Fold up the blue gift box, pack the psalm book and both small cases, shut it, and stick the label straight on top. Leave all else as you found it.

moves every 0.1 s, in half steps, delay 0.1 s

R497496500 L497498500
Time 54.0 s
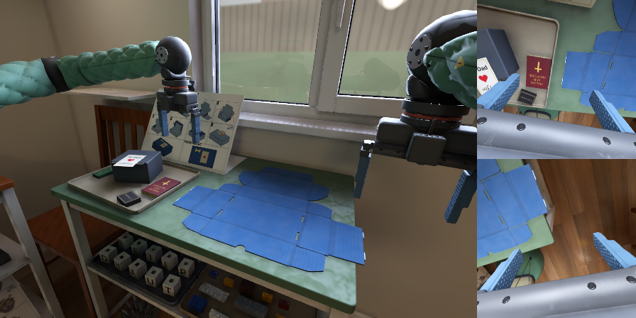C522 R566553328500600500586500449110e555522205 L459552409500600500586500449110e343511455

B497497500
B488489500
B476479500
B466471500
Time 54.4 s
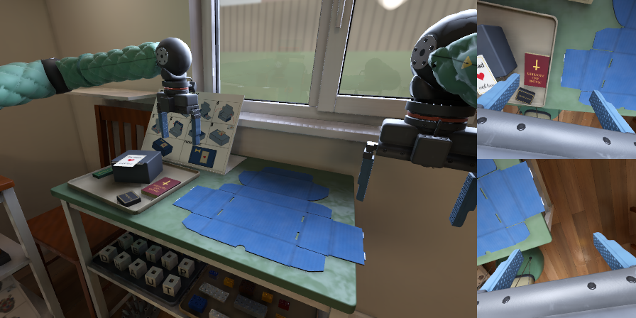C522 R567553325500600499586500449110e555522202 L460553406500600499586500449110e344511453

B459465500
R497496497 B457464500
B459465500
B464469500
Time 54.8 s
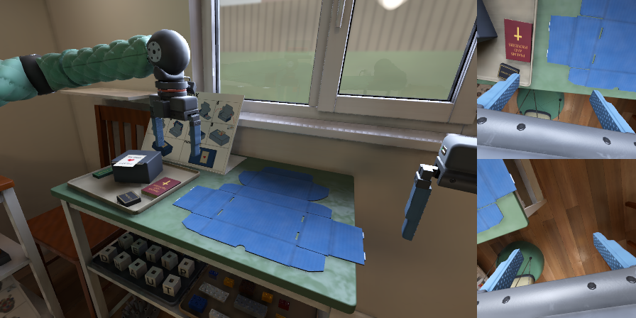C522 R571553301500600500586500449110e558522181 L464552382500600500586500449110e347511432

L497500505 B474477499
B485487499
hold
hold
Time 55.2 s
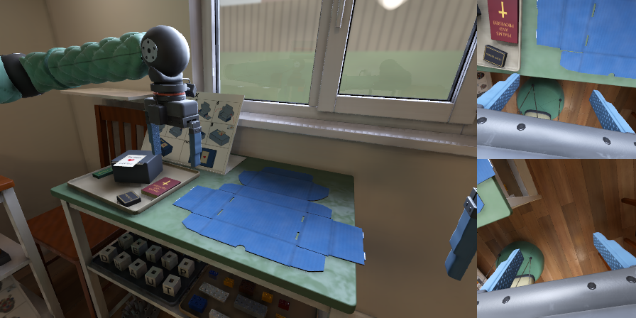C522 R573553289500600500586500449110e562521167 L466552370500600500586500449110e349512417

hold
hold
R499496493 L499494493
R496496498
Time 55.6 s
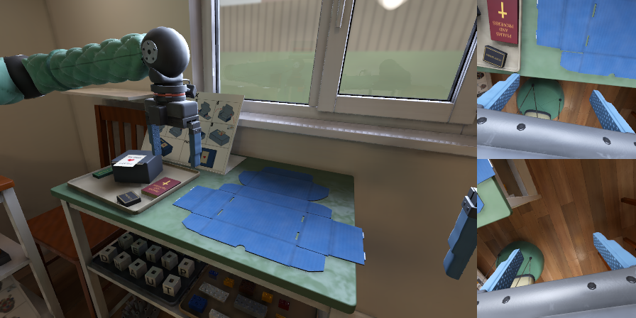C522 R573553289500600500586500449110e561522166 L466552371500600500586500449110e350511417

R494496505501500502500
R489496509503502503500
R484496513505504506500
R478498518506506508500
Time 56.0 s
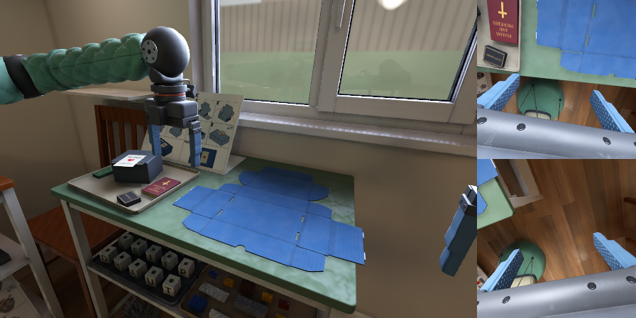C522 R572553291498600501585502448110e562521166 L466552371500600500586500449110e350512417

R472498523507510512500
R466496528510512515500
R462494533511512520500
R458492537512514521500
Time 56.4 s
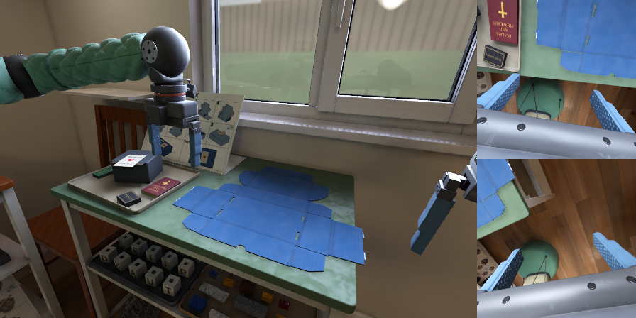C522 R566553296489599508581513442110e562521168 L466552371500600500586500449110e350511417

R451488542512518524500
R445484547513522528500
R440480550511524532500e508482522
R439476552510526535500e507480525 L497498500
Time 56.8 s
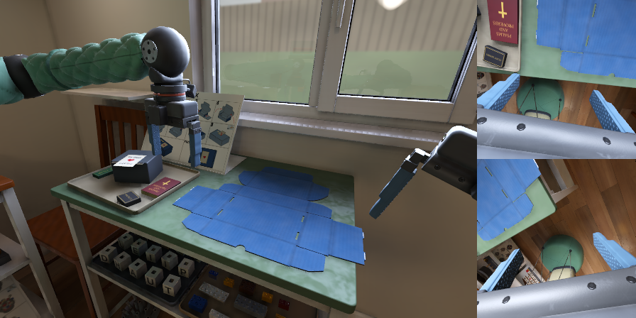C522 R556551306473594519568533434110e563520171 L466552371500600500586500449110e350511417

R437468556511528540500e507484525
R435464557509530544500e508488522
R434456561506534549500e508486527
R438450563501536553500e509486531
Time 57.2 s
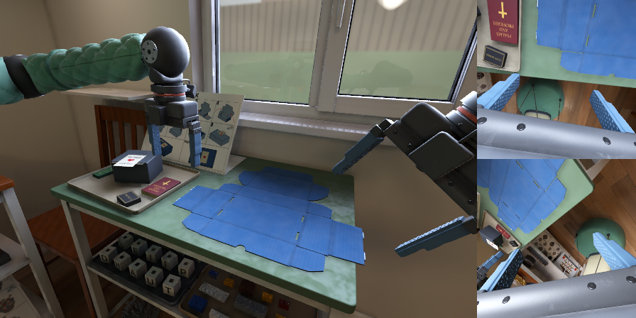C522 R543545318452581533539553425110e564516174 L466552371500600500586500449110e350512417

R440442566499538557500e509488531
R444436568496540562500e509486534
R451432567493542565500e508486532
R459428571488544568500e508482535
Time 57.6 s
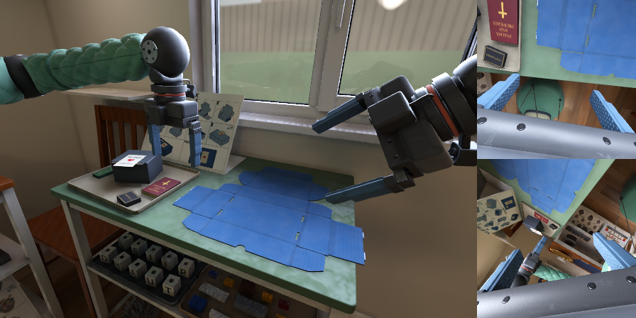C522 R532533332433557548492558419110e566514179 L466552371500600500586500449110e350511417

R471426572484544572500e508484532
R480426575480544577500e508482535
R493430577477544580500
R507436576473544581500
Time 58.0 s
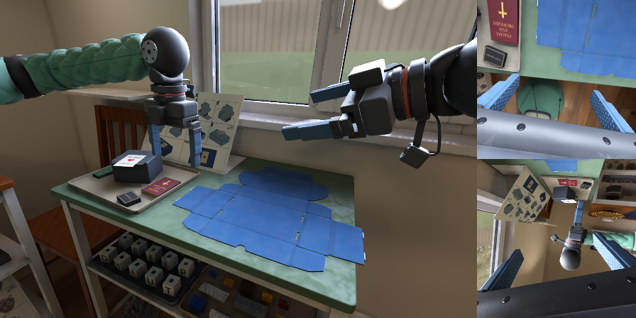C522 R527518348429527565442530424110e567510185 L466552371500600500586500449110e350512417

R519444575469544583500e507488538
R527452576466544589500e507486541
R536464574463544591500e507488541
R543482570461542592500e507490543
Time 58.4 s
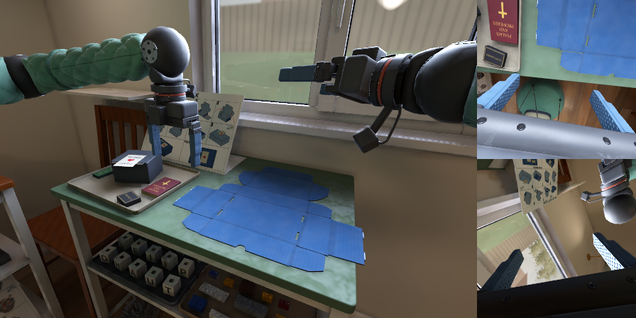C522 R532508364443504582421470446110e568507192 L466552371500600500586500449110e350511417

R551496567460542594500e505488542
R553512563460542591500
R555528559457542591500
R554544551457542591500
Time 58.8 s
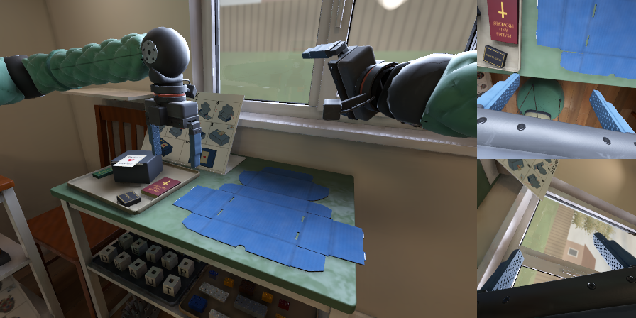C522 R543509378469500595452414484110e569504198 L466552371500600500586500449110e350512417

R555554546456544592500
R550566540454546590500
R543570535455548587500
R535576528455548585500
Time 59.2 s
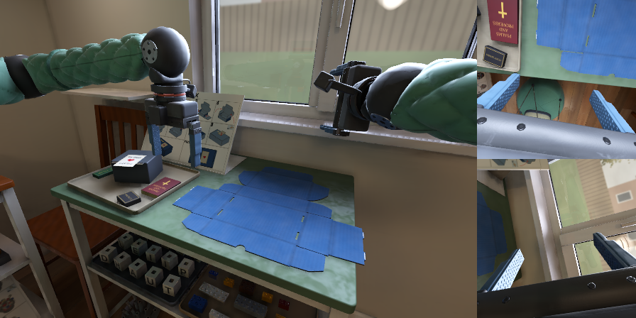C522 R554522387495519598516403519110e570501207 L466552371500600500586500449110e350511417

R529578523455550585500e501490568
R517574517456550579500e501494571
R505572509456550573500e499494572
R491568502455550569500e498494574
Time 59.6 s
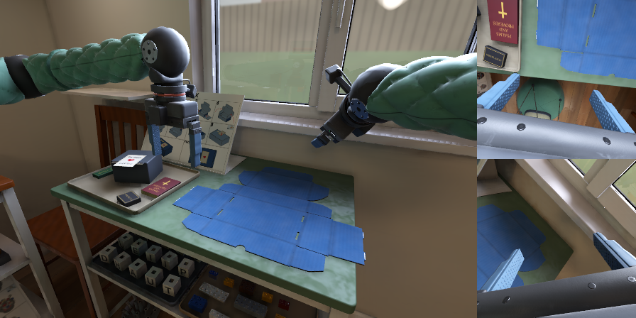C522 R560539392507550586576441528110e570500217 L466552371500600500586500449110e350511417

R481564495453550563500e496496575
R476558489453546556500e495500571
R473546483457542545500e494500566
R475538479459538535500e495504561
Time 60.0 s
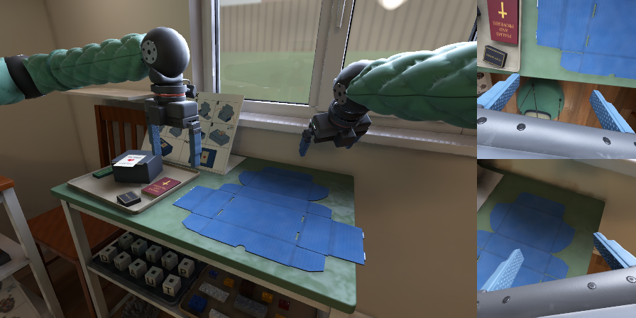C522 R557553391505578563599488507110e570498230 L466553371500600500586500449110e350511417

R477530475461534528500e495508555
R483524473463530522500e496512549
R487520472464526516500e496514547
R492512473468522511500e495510545
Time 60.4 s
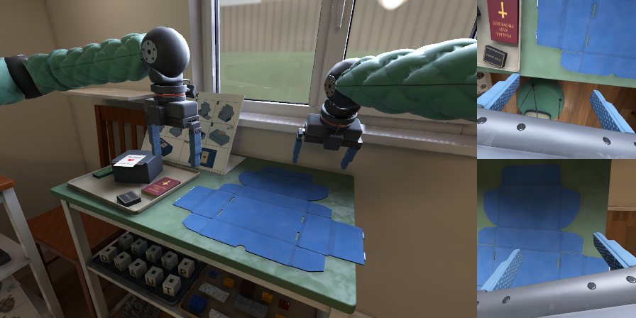C522 R553560386500592538598507483110e569499238 L466552371500600500586500449110e350511417

R496508473472518507500e496512539
R500504474475516504500e496512537
R500502474476516502500e496512534
R500500477477514500500e496512534
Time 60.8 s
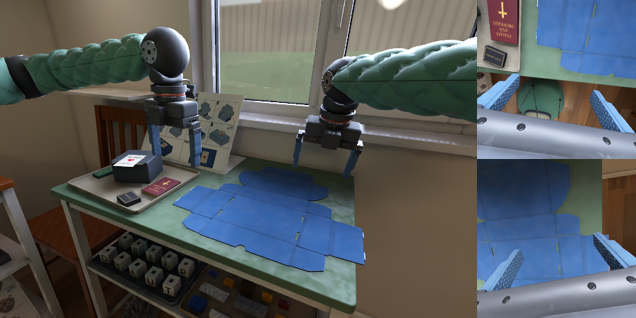C522 R553562380499598519595508468110e568500243 L466552371500600500586500449110e350511417

R501500479482512499500e498518530
R502498483484510500500e497512525
R502498483486508498500e497512525
R500496487489506499500
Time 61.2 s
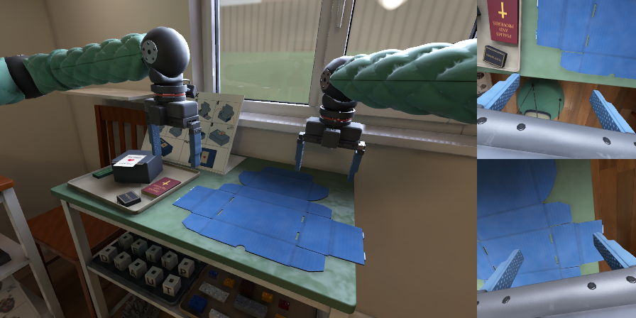C522 R553562376500600506591503460110e568502246 L466552371500600500586500449110e350511417

R498496488492504499500
R498496491493504501500
hold
hold
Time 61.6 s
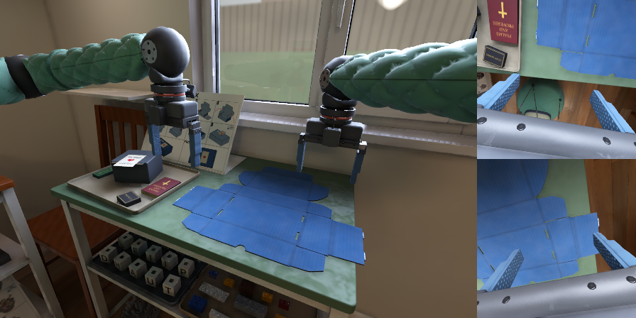C522 R554562374499600500590501456110e568502248 L466552371500600500586500449110e350511417

hold
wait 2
R496492498
R495492497
hold
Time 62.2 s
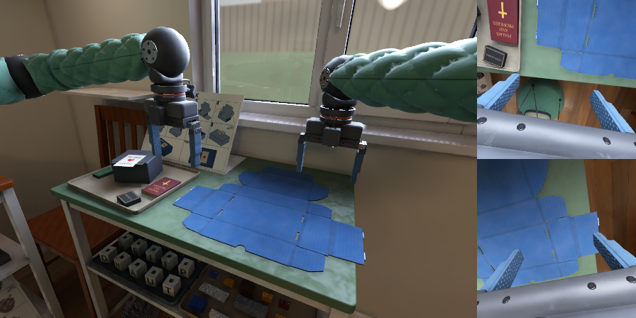C522 R554562374499600500590501456110e568502248 L466552371500600500586500449110e350511417

hold
hold
L509506537500498500460
L522514575500494500460
L528520593500494500460
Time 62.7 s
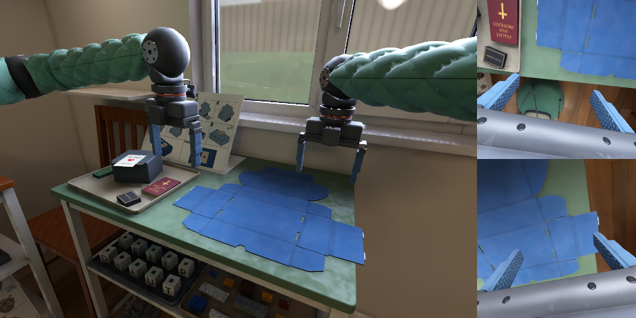C522 R553562374500600500590501456110e568502248 L467553373500600500586500449110e350512417

L527520588502494499460
L528520590502494499460e513514500
L527518591502494499460
L527516588502494499460
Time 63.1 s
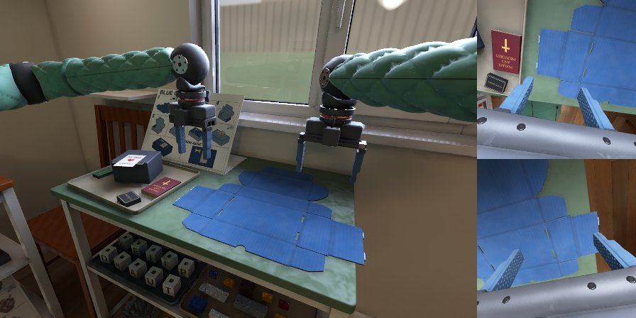C522 R553562374500600500590501456110e568502248 L474558393500600500588500453067e351515417

L526516584502494499460
L517512553502496499473
hold
L497496500
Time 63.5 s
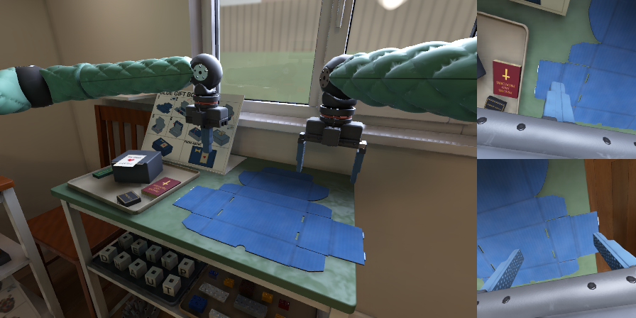C522 R553562374499600500590501456110e568502247 L479562409500600500590500457000e353518417

hold
hold
hold
L499496498
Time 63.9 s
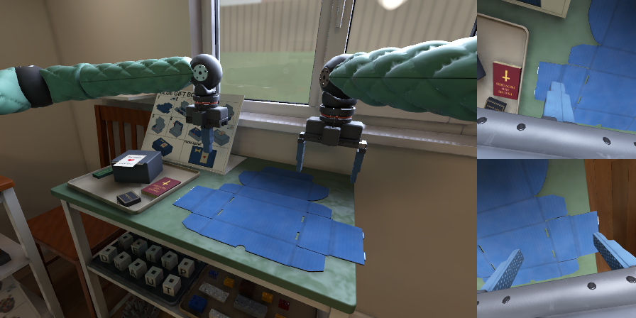C522 R553562374500600500590501456110e568502247 L479562409500600501590500457000e353518417

L497494497
hold
hold
hold
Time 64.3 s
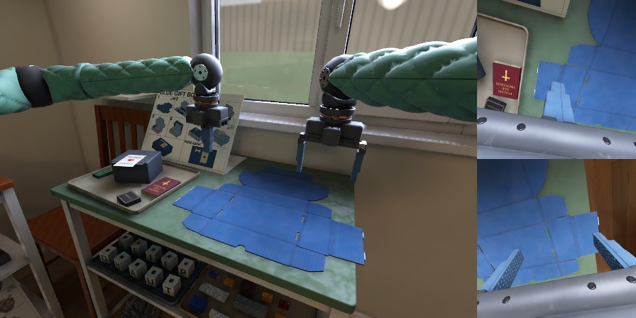C522 R553562374499600500590501456110e568502247 L479561409500600501590500457000e353517417

R493512508499500498460 L500514503
R490528516499498498460 L503528507
R487536518500498500460 L505538509
R488534517500500500460 L503536507e517520499
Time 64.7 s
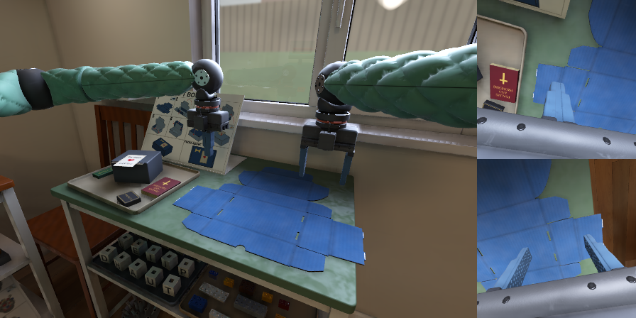C522 R552566376500600499590500457072e568503250 L480565410500600500590500457000e354519417

R487532516502500499460 L503536507
R485534517502498499460 L503534507500498500500
R487532518500498500474 L503534507
R487534518 L506536508
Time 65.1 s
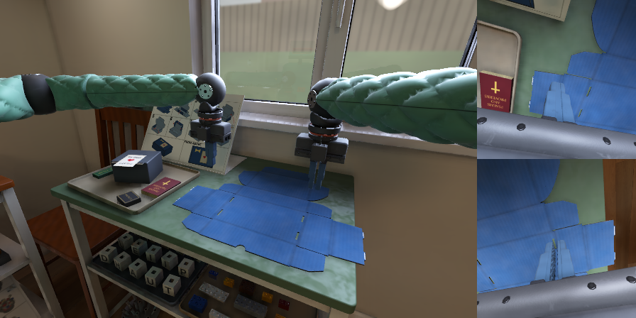C522 R550574380500600500591500458000e567506254 L481574412500600500591500458000e355523417

R487534518 L506536508
R488534517 L505536506
R487534518502498499500e490514539 L503534507502498499500
R487534518e490516539 L503534507
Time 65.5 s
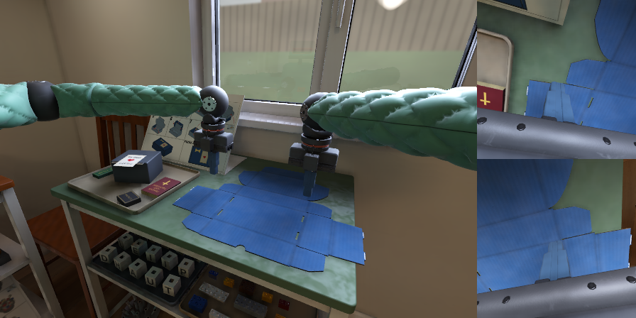C522 R548582384500600500591500458000e567510259 L483582414499600500591501458000e356527417

R487532518 L503536507
R488534517 L505536506
R492530509 L505530503e520520497
R496524501 L503524500e513516497
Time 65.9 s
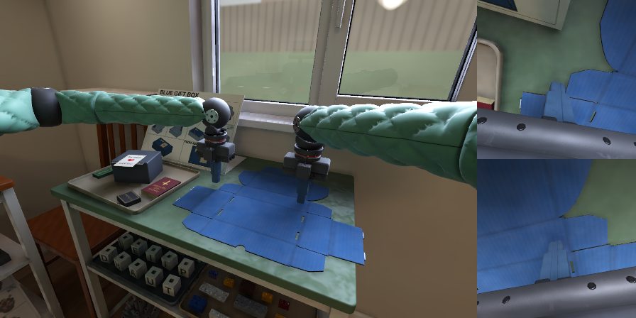C522 R546590388500600500591500459000e565512264 L484590415500600501591501458000e357531417

R499516498 L500516497e513516497
R499510498 L502510496e513514497
R499510498 L509504495
L513504494
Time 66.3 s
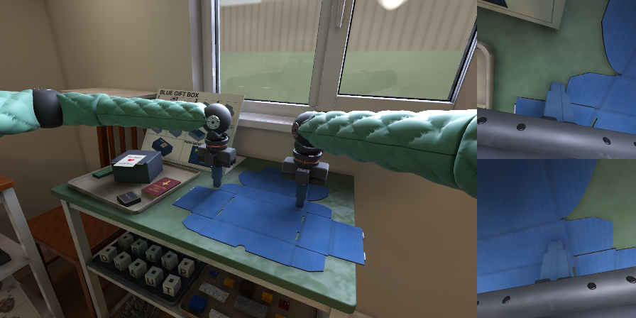C522 R546592388500600500591500459000e565514264 L485593415500600501591500458000e358532417

hold
R497510500 L506502495
L503496497
L503490497
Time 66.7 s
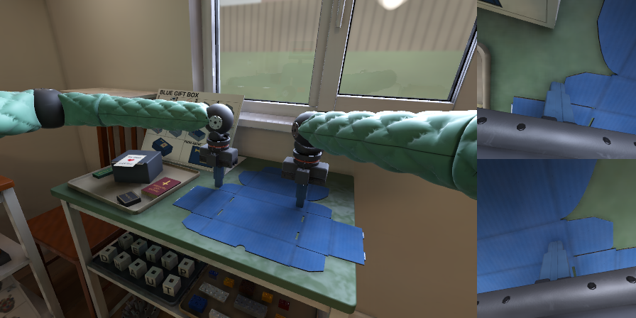C522 R546592388500600500591500459000e565515265 L486593414499600501591501458000e360532416

L503482497
L503476495
L505474493
L508472494
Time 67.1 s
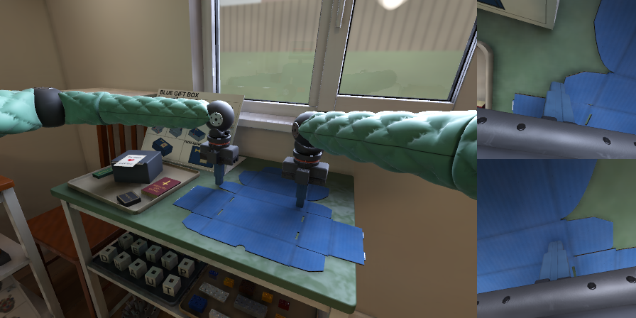C522 R546592388500600500591500459000e565515264 L487590414499600501591501459000e361531416

L511468491
L515468490
L523470487
L529472485
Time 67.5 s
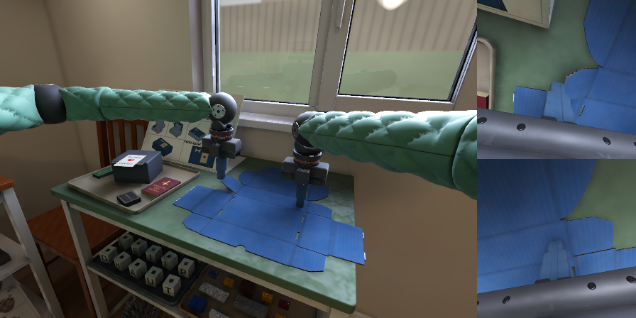C522 R546592388500600500591500459000e565515264 L489584413499600501591501459000e363529416

L536480481
L544488478497500497500e550502488
L550500476495500491500e542514489
L551502477493500482500e532524492
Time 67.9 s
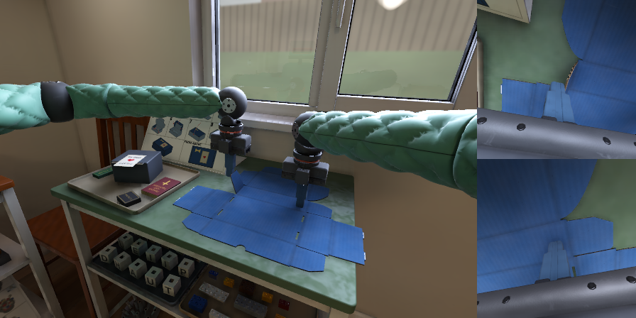C522 R546592388500600500591500459000e565514265 L497581410500600500591500459000e370527414

L548516477490500475500e515546496
L548520477487500467500e502558499
L542528479484500464500
R500508497 L535534482485500466500
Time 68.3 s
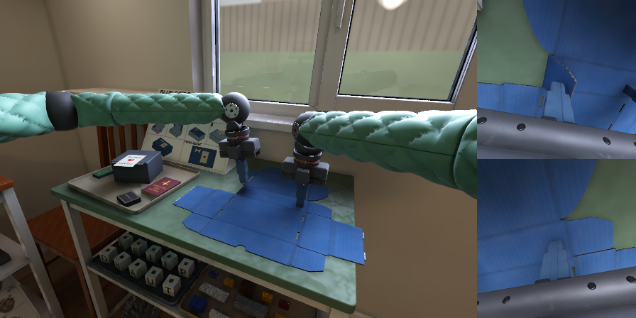C522 R546592388500600500591500459000e565514265 L508585405519598492589479460000e372533414

R518490491 L522530490492500478500
R539474479 L512526493
R562472468e508498475 L505516493
R574484461e509500473 L499512496
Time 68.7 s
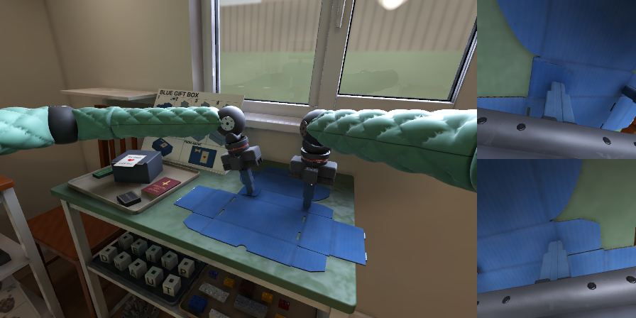C522 R552590385500600500591500459000e566514261 L513591403531594487586466461000e369543414

R580498462
R575502466
R548500477
R515498490
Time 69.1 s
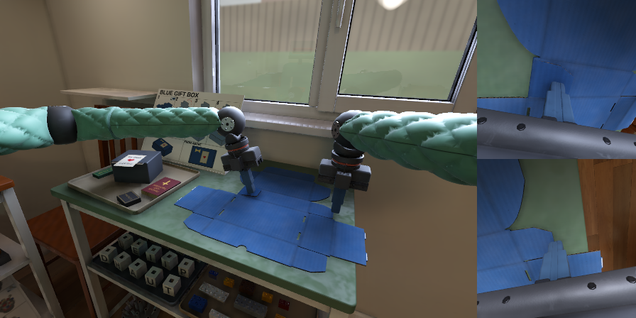C522 R568590378500600500591500459000e569514253 L513591403531594487586466461000e369544414

hold
L496512498498500501500
R497498500
R496508501
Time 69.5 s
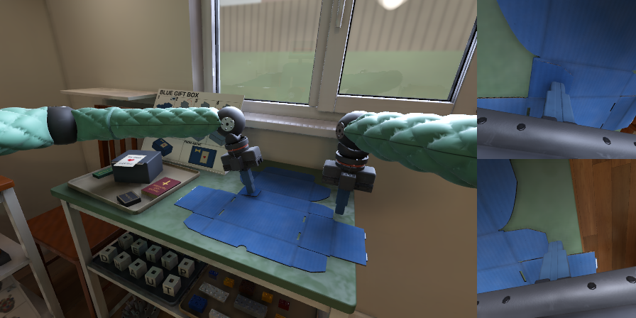C522 R569590377500600500591500459000e569515251 L513591403532594486585466461000e369544414

R494518502
R494518502
R494510502
R490502503
